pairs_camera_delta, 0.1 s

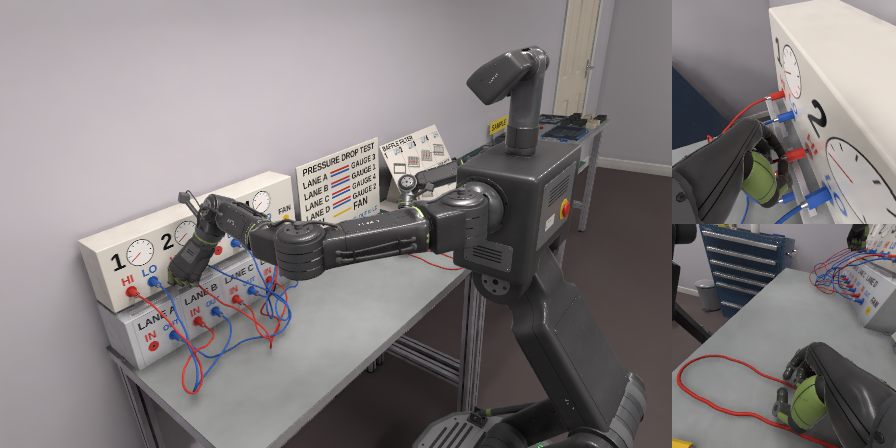R 257 81 1508, 38 92 7, -71 33 -62, 4, tips 17 33 107, 18 61 108, 6 43 74, -10 40 66, -22 39 59. L -366 136 1126, -15 59 79, 61 -57 54, 0, tips 16 -39 105, 19 -55 108, 7 -45 62, -10 -43 56, -22 -42 51. Base. Camera 738, -6 -91 -42

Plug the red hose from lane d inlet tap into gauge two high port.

R: position x=+0 y=+0 z=+0 grip=+1 thumb thumb_x=+0 thumb_y=+0 thumb_z=+0 index index_x=+0 index_y=+0 index_z=+0 middle middle_x=+0 middle_y=+0 middle_z=+0 ring ring_x=+0 ring_y=+0 ring_z=+0 little little_x=+0 little_y=+0 little_z=+0 | L: position x=-1 y=-2 z=+1 rotation rx=+0.1 ry=+0.1 rz=+0.2 thumb thumb_x=+2 thumb_y=-11 thumb_z=-6 index index_x=+3 index_y=+12 index_z=-8 middle middle_x=+0 middle_y=+0 middle_z=+0 ring ring_x=+0 ring_y=+0 ring_z=+0 little little_x=+0 little_y=+0 little_z=+0 | base forward=+0 left=+0 turn_left=+0.0
